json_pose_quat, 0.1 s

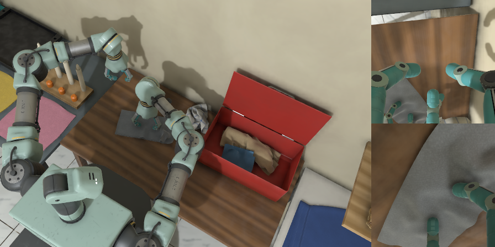R 535 94 18, 0 0 -100, -94 -35 0, 106, tips 0 -108 131, 33 19 147, -33 19 147. L 607 274 137, 17 0 -98, 90 41 16, 40, tips 0 28 147, 24 -14 146, -24 -14 147. Base. Camera -84 -304 1232, 49 18 -85, 49 -87 10
{"right": {"position": [0.535, 0.094, 0.018], "rotation": [0.001, 0.821, -0.570, 0.003], "gripper": 0.106, "thumb": [0.000, -0.108, 0.131], "index": [0.033, 0.019, 0.147], "middle": [-0.033, 0.019, 0.147]}, "left": {"position": [0.607, 0.274, 0.137], "rotation": [0.075, 0.541, 0.836, 0.046], "gripper": 0.040, "thumb": [0.000, 0.028, 0.147], "index": [0.024, -0.014, 0.146], "middle": [-0.024, -0.014, 0.147]}, "base": [0.000, 0.000, 0.000]}

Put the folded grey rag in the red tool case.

{"right": {"position": [0.535, 0.094, 0.014], "rotation": [0.000, 0.821, -0.571, 0.002], "gripper": 0.107}, "left": {"position": [0.607, 0.273, 0.137], "index": [0.025, -0.014, 0.146]}}
